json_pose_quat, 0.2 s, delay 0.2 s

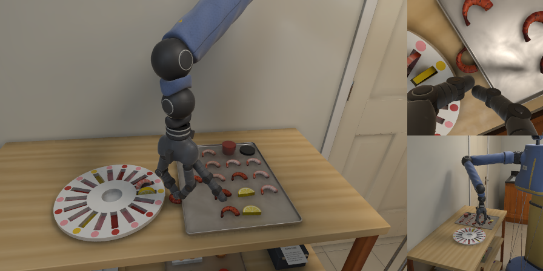R 653 -117 61, 3 -1 -100, -100 -2 -3, 56, tips 0 -12 176, 15 126 155, -15 5 175. Base. Camera 343 381 567, 37 -79 -49, -89 -45 3
{"arm": {"position": [0.653, -0.117, 0.061], "rotation": [0.006, -0.713, 0.701, -0.012], "gripper": 0.056, "thumb": [0.000, -0.012, 0.176], "index": [0.015, 0.126, 0.155], "middle": [-0.015, 0.005, 0.175]}, "base": [0.000, 0.000, 0.000]}

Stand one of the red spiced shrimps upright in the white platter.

{"arm": {"position": [0.664, -0.120, 0.061], "rotation": [0.013, -0.923, 0.384, -0.009], "gripper": 0.055, "thumb": [0.000, -0.012, 0.175], "index": [0.015, 0.127, 0.156], "middle": [-0.015, 0.006, 0.175]}}
